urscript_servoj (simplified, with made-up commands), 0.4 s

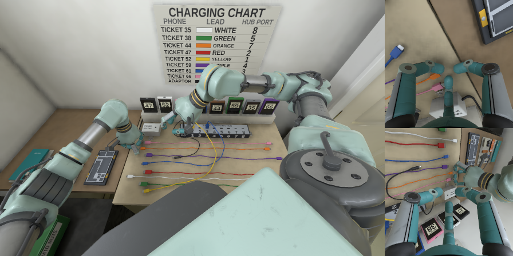R joints 65 64 -64 135 97 -74 64, 432 -171 182, 34 51 -79, 80 28 53, 29, tips 0 -23 147, 19 11 146, -19 11 147. L joints 62 1 -67 66 95 -118 -27, 546 -26 6, 0 0 -100, 55 83 0, 20, tips 0 18 132, 15 -9 133, -15 -9 133. Torso joints 487. Base. Head -33 50. Camera 91 -44 598, 54 -35 -77, -54 -84 0
right: servoj([1.1328, 1.1101, -1.1121, 2.3493, 1.6912, -1.2987, 1.1241])
right: rq_move(203)
right: set_thumb([0.000, -0.023, 0.147])
right: set_index([0.019, 0.011, 0.146])
right: set_middle([-0.019, 0.011, 0.147])
left: servoj([1.0811, 0.0185, -1.1720, 1.1482, 1.6614, -2.0674, -0.4635])
left: rq_move(219)
left: set_thumb([0.000, 0.018, 0.132])
left: set_index([0.015, -0.009, 0.133])
left: set_middle([-0.015, -0.009, 0.133])
set_torso([0.487])
set_base([0.000, 0.000, 0.0000])
set_head([-0.5748, 0.8727])

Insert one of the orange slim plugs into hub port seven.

right: servoj([1.1324, 1.1106, -1.1120, 2.3489, 1.6914, -1.2981, 1.1230])
right: set_index([0.019, 0.012, 0.147])
right: set_middle([-0.019, 0.012, 0.147])
left: servoj([1.0682, 0.0040, -1.1810, 1.1484, 1.6415, -2.0534, -0.4556])
left: rq_move(218)
left: set_thumb([0.000, 0.018, 0.133])
left: set_index([0.016, -0.009, 0.133])
left: set_middle([-0.016, -0.010, 0.133])
set_base([0.000, 0.000, 0.0002])
set_head([-0.5738, 0.8727])
